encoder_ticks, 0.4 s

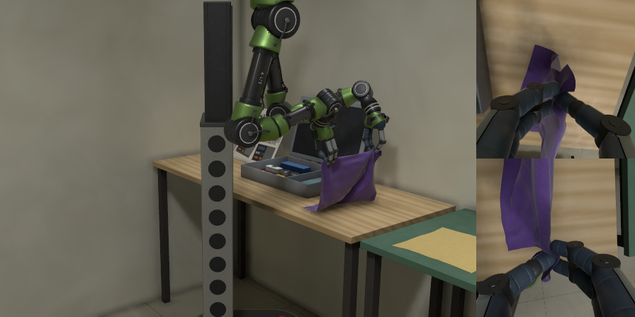R joints -25 -25 134 34 -102 84, 294 -73 210, 26 0 -97, 56 -82 15, 0, tips 0 -9 144, 12 3 146, -12 2 145. L joints -14 2 111 25 -81 143, 494 69 221, 0 0 -100, 59 -81 0, 0, tips 0 8 145, 12 -4 147, -12 -4 146. Torso joints 774. Base. Camera -73 -2202 712, 1 97 -23, 100 -1 0
1767,1767,3570,2433,893,3007,0,0,-9,144,12,3,146,-12,2,145,1885,2076,3310,2327,1122,3680,0,0,8,145,12,-4,147,-12,-4,146,774,0,0,2048

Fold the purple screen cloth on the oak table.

1882,1743,3497,2334,979,2808,0,0,16,130,12,-18,134,-12,-15,136,1813,2159,3121,2299,1251,3701,0,0,-18,129,12,19,134,-12,16,135,774,0,0,2048
